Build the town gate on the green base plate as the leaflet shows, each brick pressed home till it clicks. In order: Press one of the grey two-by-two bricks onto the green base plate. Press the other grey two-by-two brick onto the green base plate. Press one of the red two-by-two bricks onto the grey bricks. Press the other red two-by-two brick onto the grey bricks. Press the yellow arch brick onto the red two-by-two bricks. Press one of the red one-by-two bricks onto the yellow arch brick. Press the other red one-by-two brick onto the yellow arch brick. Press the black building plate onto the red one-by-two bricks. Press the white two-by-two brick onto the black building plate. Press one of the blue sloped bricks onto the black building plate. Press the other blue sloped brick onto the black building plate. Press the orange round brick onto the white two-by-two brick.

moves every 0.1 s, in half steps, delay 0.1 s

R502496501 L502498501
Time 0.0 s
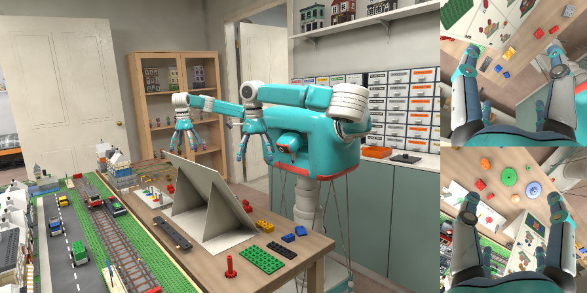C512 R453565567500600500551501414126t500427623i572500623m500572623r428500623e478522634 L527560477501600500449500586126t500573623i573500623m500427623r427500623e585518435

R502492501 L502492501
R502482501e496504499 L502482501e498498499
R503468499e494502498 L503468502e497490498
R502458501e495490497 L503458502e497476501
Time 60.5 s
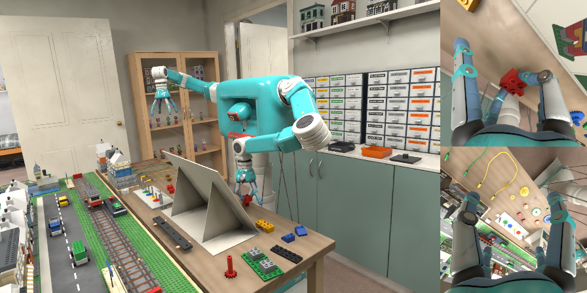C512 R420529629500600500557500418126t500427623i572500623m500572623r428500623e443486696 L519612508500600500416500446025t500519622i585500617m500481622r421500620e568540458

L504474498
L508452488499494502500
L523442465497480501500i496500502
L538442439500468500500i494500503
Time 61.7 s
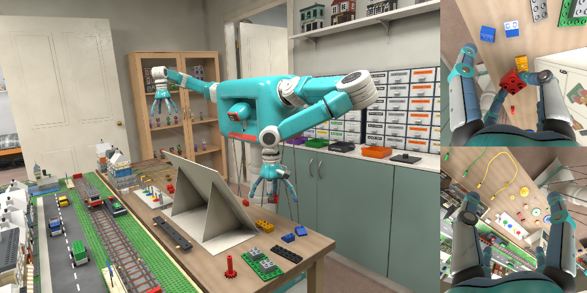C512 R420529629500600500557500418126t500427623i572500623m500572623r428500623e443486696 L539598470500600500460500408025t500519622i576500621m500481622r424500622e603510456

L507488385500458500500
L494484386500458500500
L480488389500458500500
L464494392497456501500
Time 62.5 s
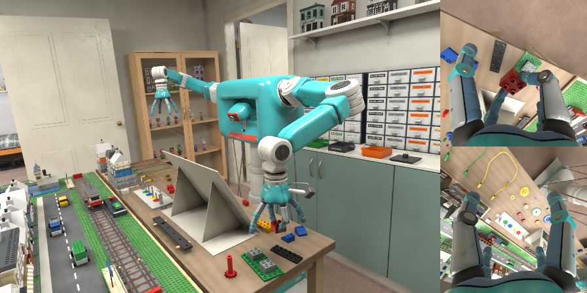C512 R420529629500600500557500418126t500427623i572500623m500572623r428500623e443486696 L531599420501600500528500404025t500519622i576500621m500481622r424500622e589518453

L471560483497484501500
L487546494497494501500
L498526499
L500510500
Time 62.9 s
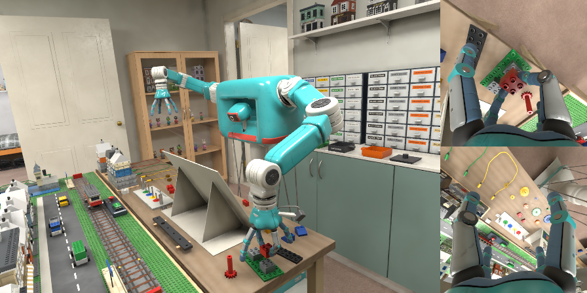C512 R420529629500600500557500418126t500427623i572500623m500572623r428500623e443486696 L524612414501600500542500409025t500519622i576500621m500481622r424500622e576529454

hold
hold
hold
L501504503502500501500
L499510504
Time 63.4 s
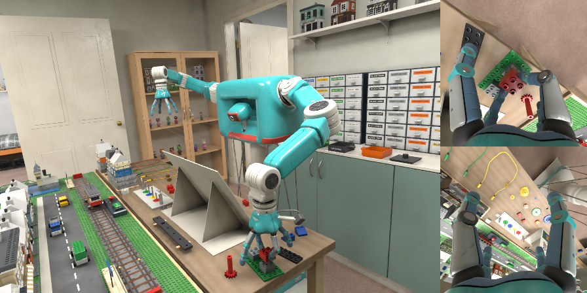C512 R420529629500600500557500418126t500427623i572500623m500572623r428500623e443486696 L524613414501600500542499409025t500519622i576500621m500481622r424500622e576530454

L499512504
L501510503
L502508501
L500506500
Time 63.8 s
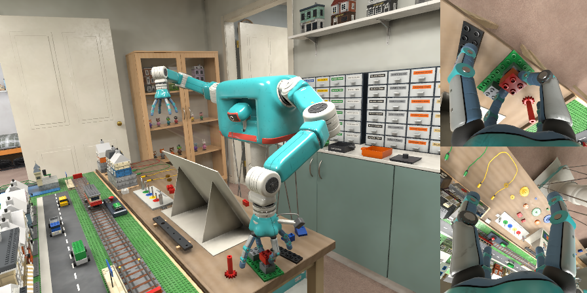C512 R420529629500600500557500418126t500427623i572500623m500572623r428500623e443486696 L523616415501600500542500409025t500519622i576500621m500481622r424500622e575531455

L500508500
L500512500
L502520501
L502524501
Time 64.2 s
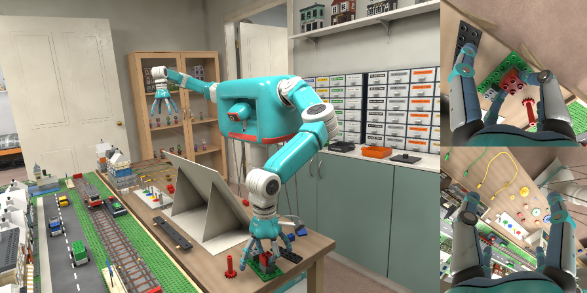C512 R420529629500600500557500418126t500427623i572500623m500572623r428500623e443486696 L523617415501600500542500409025t500519622i576500621m500481621r424500622e574532455

L502524501
hold
hold
hold
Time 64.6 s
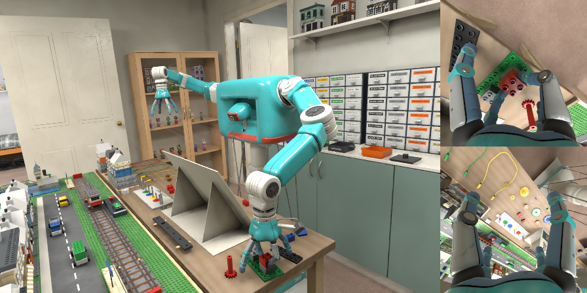C512 R420529629500600500557500418126t500427623i572500623m500572623r428500623e443486696 L523619414500600500542500409025t500519622i576500621m500481621r424500622e573533456

L503514502
hold
hold
hold
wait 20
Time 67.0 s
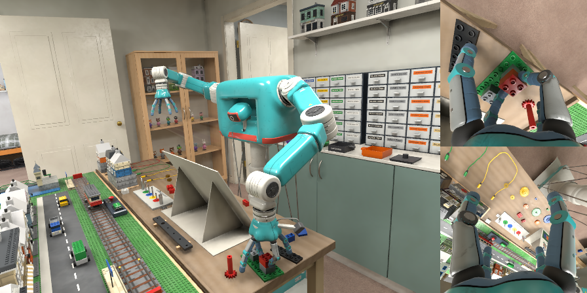C512 R420529629500600500557500418126t500427623i572500623m500572623r428500623e443486696 L523619414500600500542500409025t500519622i576500621m500481621r424500622e573533456

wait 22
L503506502t500484491m500524487
L503500502t500494498m500509497
L503498502t500501500m500499500
L503496502t500502500m500498500
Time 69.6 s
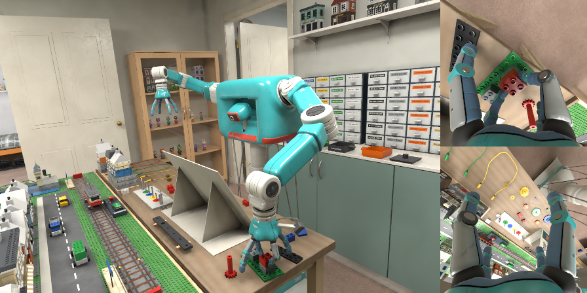C512 R420529629500600500557500418126t500427623i572500623m500572623r428500623e443486696 L523619414501600500542500409026t500520622i576500621m500481621r424500622e574533455

L503492502t500503500m500498500
L502484501t500499500m500501500
L494468501499502502500t500504500i503500499m500496500r497500499
L484452502499506502500t500514500i511500494m500486501r490500495
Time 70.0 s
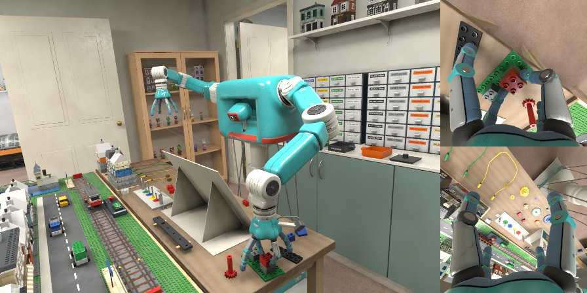C512 R420529629500600500557500418126t500427623i572500623m500572623r428500623e443486696 L524618415501600500542500409031t500523622i576500621m500478621r424500622e575532455

L465440506500512500500t500523501i514500492m500476502r488500493
L442434512500518500500t500527501i513500491m500471502r489500493
L424432514500520500500t500521500i509500493m500477500r489500492
L416432514500520500500i507500495
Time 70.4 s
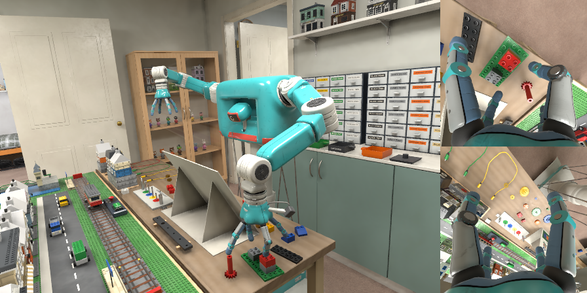C512 R420529629500600500557500418126t500427623i572500623m500572623r428500623e443486696 L518607415500600500536500407065t500540623i587500616m500462623r415500617e572527454

L414432515500522500500i504500497r494500495
L414432515500522500500i503500498r496500497
L420438512500520500500
L428444510500518500500
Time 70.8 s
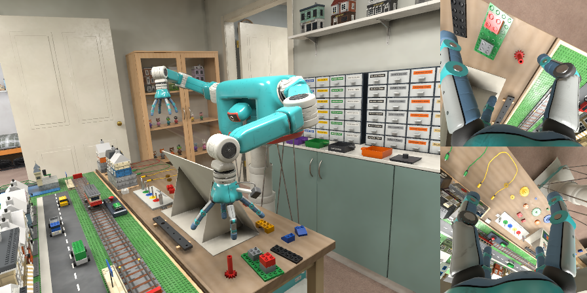C512 R420529629500600500557500418126t500427623i572500623m500572623r428500623e443486696 L497591418500600500518500402099t500556623i595500609m500444623r405500609e557522455

L446456510500512500500
L461468508500506500500
L482482502
hold
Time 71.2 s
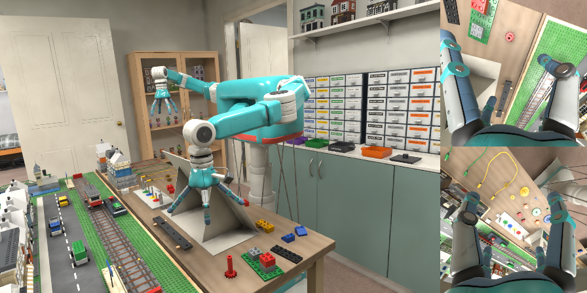C512 R420529629500600500557500418126t500427623i572500623m500572623r428500623e443486696 L484582420501600500509500400099t500557623i597500608m500444623r403500608e544519460

L502498501
hold
hold
Lt500503501i497500503m500497501r503500503
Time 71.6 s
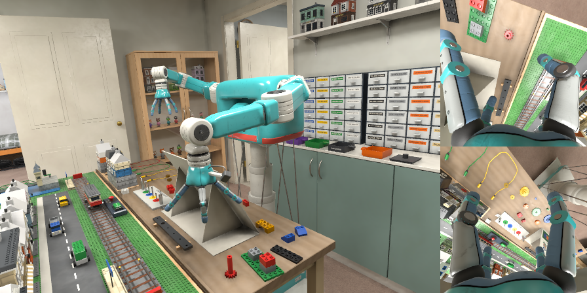C512 R420529629500600500557500418126t500427623i572500623m500572623r428500623e443486696 L483581420501600500508500400099t500557623i596500608m500444623r404500608e543518460

Lt500508501i489500508m500492501r511500508
Lt500512500i482500512m500487500r518500512
Lt500511500i480500512m500487500r520500512
Lt500506500r514500507
Lt500504500
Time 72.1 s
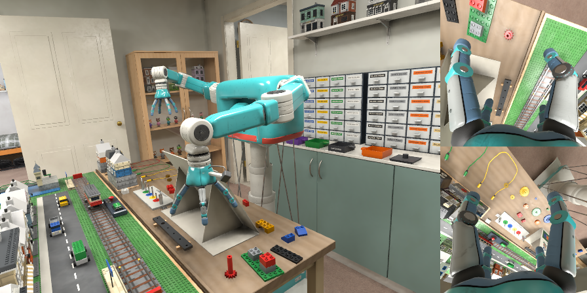C512 R420529629500600500557500418126t500427623i572500623m500572623r428500623e443486696 L483581420500600500508500400125t500569624i581500619m500431623r419500620e543518460

hold
hold
Li499500500
B500500494
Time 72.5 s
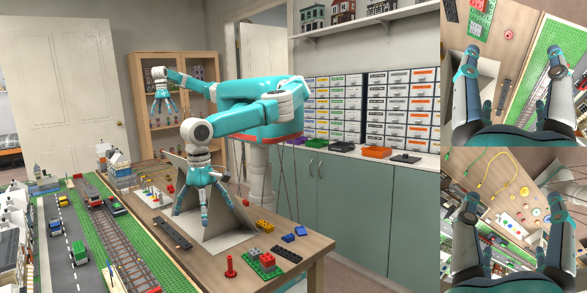C512 R420529629500600500557500418126t500427623i572500623m500572623r428500623e443486696 L483581420500600500509500400126t500573624i573500623m500427623r427500623e543518460

B500500484
B500500471
R504498505 L499496504 B500499460
B500498451
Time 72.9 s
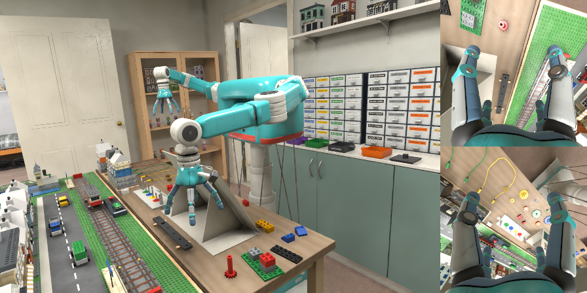C512 R422529635500600500552500414126t500427623i572500623m500572623r428500623e447486700 L474581423500600500503500400126t500573624i572500623m500427624r427500623e538518460

B500496443
R499498502 L497498501 B500495435
B500493430
B501490428
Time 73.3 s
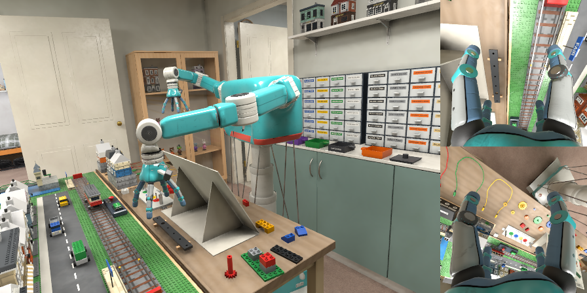C512 R433529655500600500536500407126t500427623i572500623m500572623r428500623e468486714 L445581438500600500485500401126t500573624i573500623m500427624r427500623e516518461

L500500500 B501488425
B500486425
B501483427
B502480428
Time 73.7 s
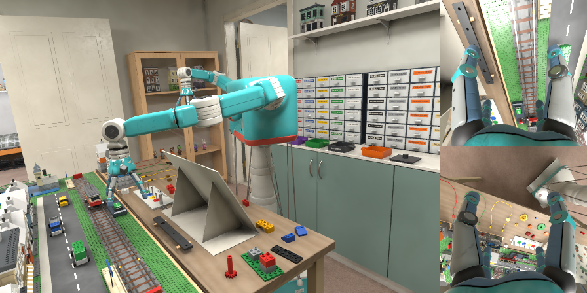C512 R448529674500600500517500401126t500427623i572500623m500572623r428500623e497486725 L417581458500600500466500406126t500573624i573500623m500427624r427500623e488518469

B503478434
B504477443
B504475454
L501498498 B503472468
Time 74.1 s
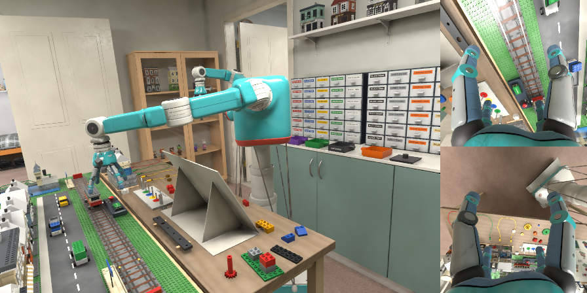C512 R470529693500600500492500400126t500427623i572500623m500572623r428500623e528486731 L388581491500600500444500417126t500573624i573500623m500427624r427500623e462518483

R498498499 B502471476
L504496498502500501500 B502470479
B502469488
L503496499
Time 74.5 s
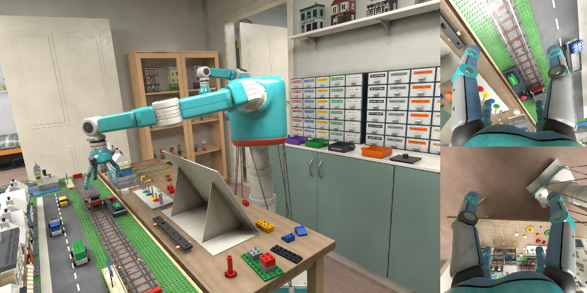C512 R476529697500600500486500401126t500427623i572500623m500572623r428500623e538486731 L381581500500600500439500421126t500573624i573500623m500427624r427500623e453518488

hold
R501496498
hold
hold
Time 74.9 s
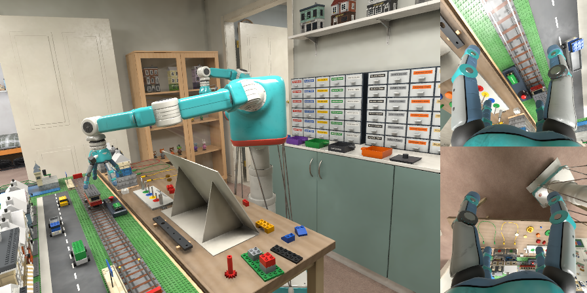C512 R475529696500600500486500401126t500427623i572500623m500572623r428500623e538486731 L381581500500600500439500421126t500573624i573500623m500427624r427500623e452518488

R501498498
hold
hold
L511500517t500497500i498500500m500503500r503500500 B500500500
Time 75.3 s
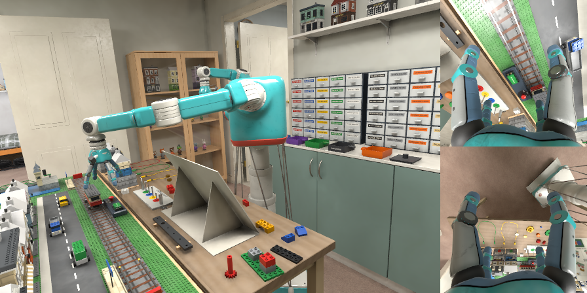C512 R475529696500600500486500401126t500427623i572500623m500572623r428500623e538486731 L381581500500600500439500421126t500573624i573500623m500427624r427500623e452518488

L520504535500502500500t500489500i489500500m500511500r511500500
L529508555500508500500t500489499i488500500m500511499r512500500
L535510564500510500500t500490499i490500499m500510499r511500500
L542514578500514500500t500493499i490500499m500510499r511500499
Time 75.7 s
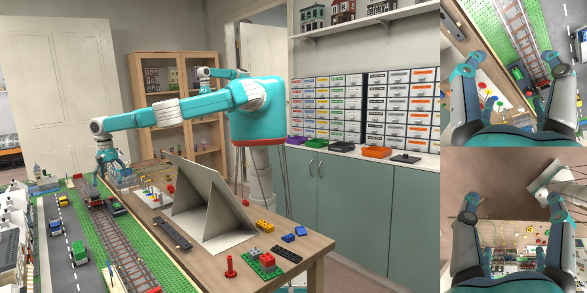C512 R475529696500600500486500401126t500427623i572500623m500572623r428500623e538486731 L386583509500600500436500423110t500562623i561500624m500438624r439500623e453519486

L545516585500516500500t500494500i489500500m500511500r512500500
L547516589500516500500t500495500i488500500m500512500r512500500
L546516590500516500500t500494500i488500500m500512500r513500500
L547516589500516500500t500493500i488500500m500512500r512500500
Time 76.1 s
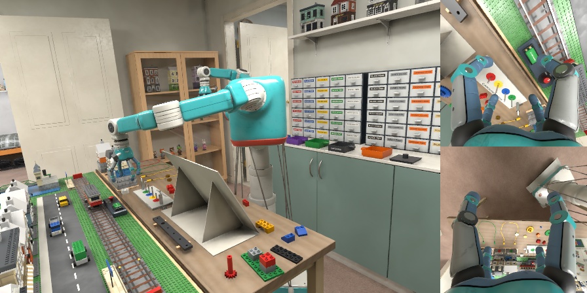C512 R475529696500600500486500401126t500427623i572500623m500572623r428500623e538486731 L395587528500600500428500431090t500554623i549500623m500451623r452500623e454521486

L545516587500516500500t500492500i488500500m500512500r512500500
L545516587500516500500t500491500i488500500m500512500r512500500
L545516587500516500500t500491500i490500500m500511500r505500500
L547516589502516501500t500488500i495500500m500505500r505500500
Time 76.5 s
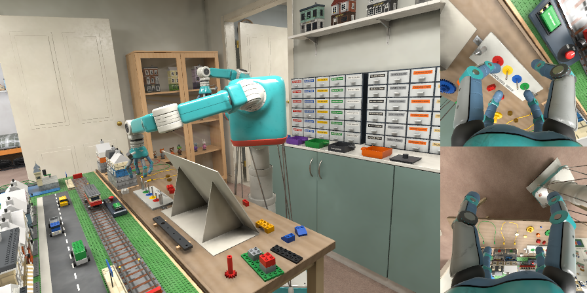C512 R475529696500600500486500401126t500427623i572500623m500572623r428500623e538486731 L405591547500600499420500441065t500544623i535500623m500465623r466500623e452524492

L547516589502518501500t500488500i496500500m500504500r503500500
L545516587500518500500t500498500i494500499m500505499r506500499
L545516587500516500500t500491497i483500494m500517494r518500494
L544520586500516500500t500497499i497500499m500504499r503500499
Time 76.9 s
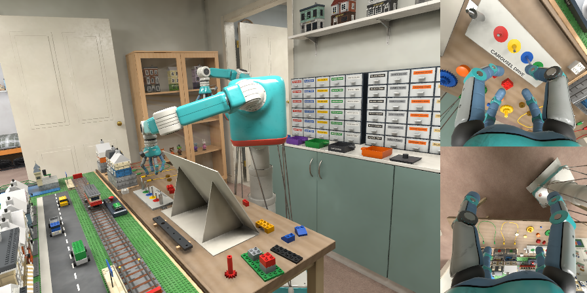C512 R475529696500600500486500401126t500427623i572500623m500572623r428500623e538486731 L414595567500600500413500452049t500534623i528500623m500472623r471500623e449527503

L543526584500516500500t500489497i489500496m500511496r510500496
L537532570500512500500t500500502i509500503m500491503r492500503
L530538556500508500500t500502502r492500503
L518540534
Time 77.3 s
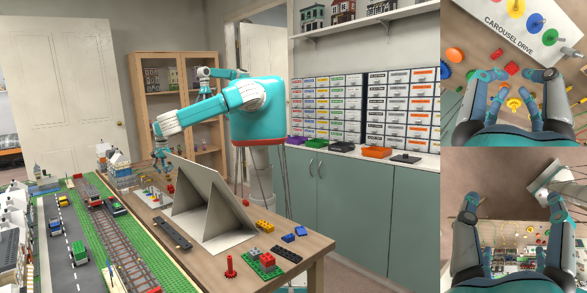C512 R475529696500600500486500401126t500427623i572500623m500572623r428500623e538486731 L423602584500600499408500461037t500527622i523500621m500477621r477500621e449532517

L509534515500502500500i504500501m500496501
L505518503
L502504501
hold
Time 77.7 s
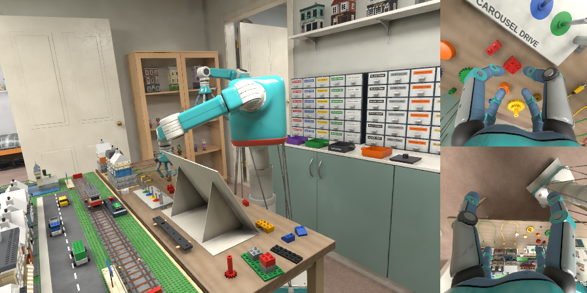C512 R475529696500600500486500401126t500427623i572500623m500572623r428500623e538486731 L425608587500600499407500462045t500530623i529500623m500471623r471500623e451536522

hold
L502516497
L505536496
L505546496
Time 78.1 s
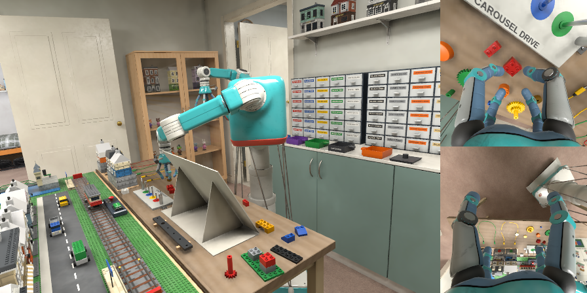C512 R475529696500600500486500401126t500427623i572500623m500572623r428500623e538486731 L425611587500600499407500462045t500530623i529500623m500471623r471500623e451537522

L504546498
L503540499
L501532498t500499500i499500500m500501500r501500500
L502522501t500494498i492500498m500508498r508500498
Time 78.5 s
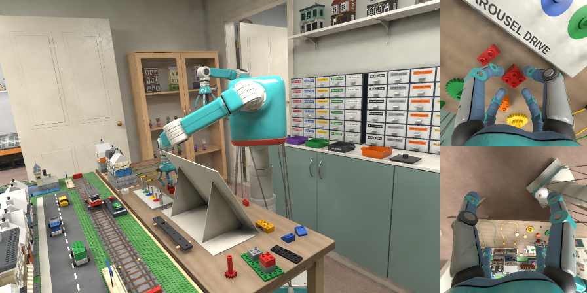C512 R475529696500600500486500401126t500427623i572500623m500572623r428500623e538486731 L425621586500600499407500462045t500530623i529500623m500471623r471500623e453542524

L503512499503500499500t500497500i498500500m500503500r503500500
L501504498t500493498i491500497m500509497r510500497
L501498498500500500500t500501501i502500501m500498501r498500501
L502496501
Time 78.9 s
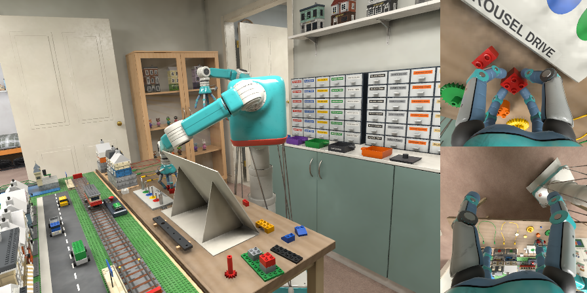C512 R475529696500600500486500401126t500427623i572500623m500572623r428500623e538486731 L425624586500600501407500462033t500524622i523500622m500477622r478500622e454544525

Lt500498501i499500501m500501501r501500501
Lt500495500r504500500
Lt500495500i495500500m500505500r505500500
Lt500495498i493500498m500507498r507500498
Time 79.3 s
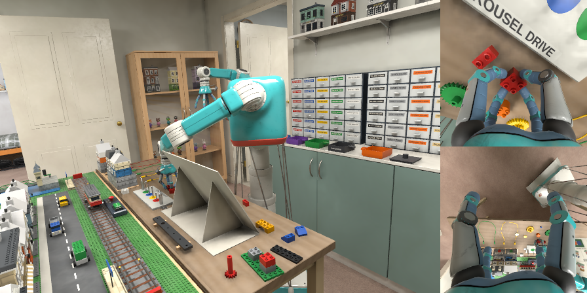C512 R475529696500600500486500401126t500427623i572500623m500572623r428500623e538486731 L425624587500600500407500462033t500523623i524500623m500477623r477500623e454544525

Lt500487494i481500491m500519491r519500491
Lt500481489i473500484m500527484r527500484
L500496500t500484491i477500487m500523487r523500487
L500484500t500486493i479500489m500521489r521500489
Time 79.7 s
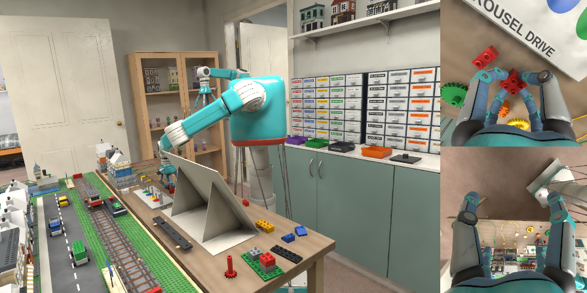C512 R475529696500600500486500401126t500427623i572500623m500572623r428500623e538486731 L425624587500600500407500462026t500519622i520500622m500480622r481500622e454544525

L503470499t500484492i476500487m500524487r524500487
L501458498t500480488i471500481m500529481r529500481
L501452498t500479488i470500481m500530481
L500458500r530500481
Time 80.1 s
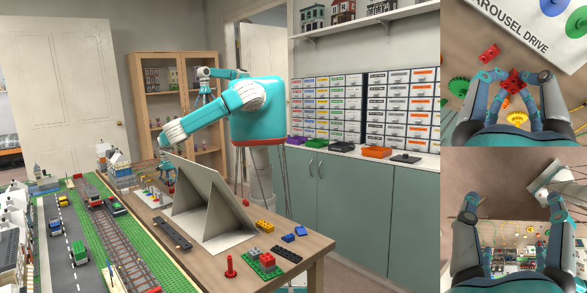C512 R475529696500600500486500401126t500427623i572500623m500572623r428500623e538486731 L425617586500600500407500462025t500519622i520500622m500480622r481500622e453541523

L502472501
L503486499
hold
hold
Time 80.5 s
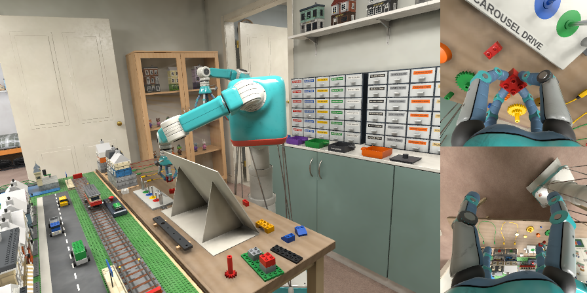C512 R475529696500600500486500401126t500427623i572500623m500572623r428500623e538486731 L425612586500600500407500462025t500519622i520500622m500480622r481500622e451538522

hold
L500474493
L499450483500502500500
L494436455500504500500
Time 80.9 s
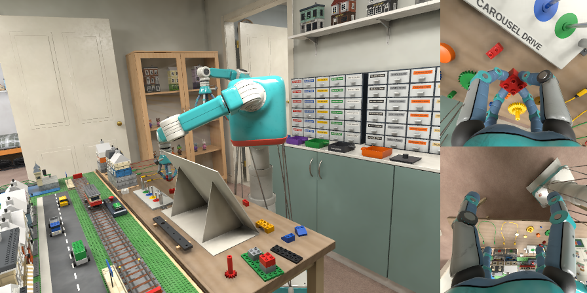C512 R475529696500600500486500401126t500427623i572500623m500572623r428500623e538486731 L425609585500600500407500462025t500519622i520500622m500480622r481500622e451537521

L490436424500504500500
L486444402500506500500
L483454391500508500500
L483460388500506500500
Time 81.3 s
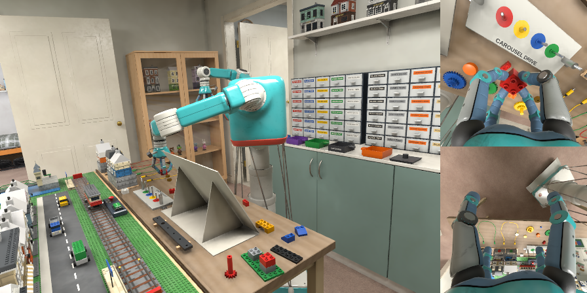C512 R475529696500600500486500401126t500427623i572500623m500572623r428500623e538486731 L422597568500600500406500466025t500519622i520500622m500480622r481500622e450530505

L481464387500506500500
L480468386498506499500
L478470385498508499500
L478470385500508500500
